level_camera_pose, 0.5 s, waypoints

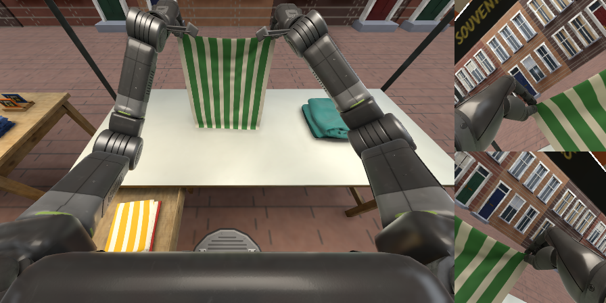R 164 195 653, -4 69 72, -4 -72 69, 0, tips 16 42 125, 19 54 126, 2 48 126, -12 47 121, -28 50 109. L -164 187 655, 4 69 72, -4 72 -69, 0, tips 15 -36 125, 20 -51 126, 9 -51 127, -13 -47 121, -27 -49 109. Base. Head 0 54. Camera 1446, 0 81 58, 100 0 0
R541549413496569572496428569000t500500500i500500500m500500500r500500500l500500500 L459547414504569572496572431000t500500500i500500500m500500500r500500500l500500500 B500500500 E500500

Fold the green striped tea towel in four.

R541535421496565576496424565000t503532484i500481492m503491495 L459533421504565576496576435000t504465483i499520491m497513493 E499500
